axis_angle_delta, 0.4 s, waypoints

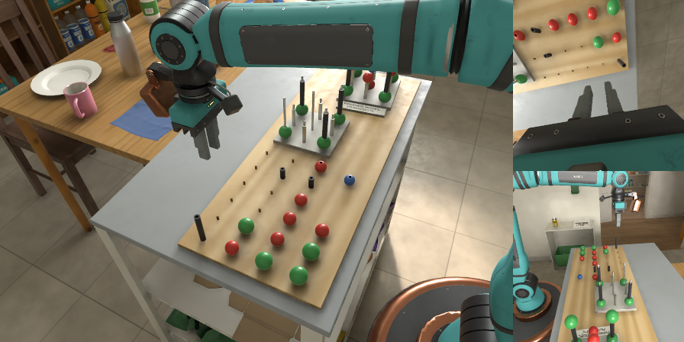R 666 65 213, 0 -1 -100, 0 100 -1, 23. Camera 288 502 689, 39 -61 -69, -88 -47 -7

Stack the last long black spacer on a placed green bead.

position: 0.5 7.3 -7.0; rotation: 0.93 0.33 -0.14 0.6
